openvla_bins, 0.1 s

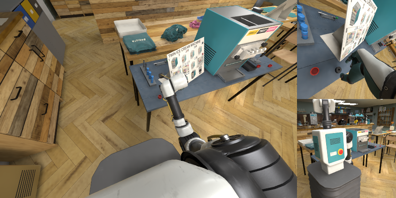R 181 -58 699, -4 55 83, 50 -71 49, 25, tips 15 19 124, 15 75 126, 7 43 74, -9 40 65, -21 39 59. Base. Head -20 52. Camera 1364, 3 -55 -83

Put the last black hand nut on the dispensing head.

128 129 130 128 128 128 65 128 128 128 128 128 128 128 128 128 128 128 128 128 128 128 128 128 128 128 128
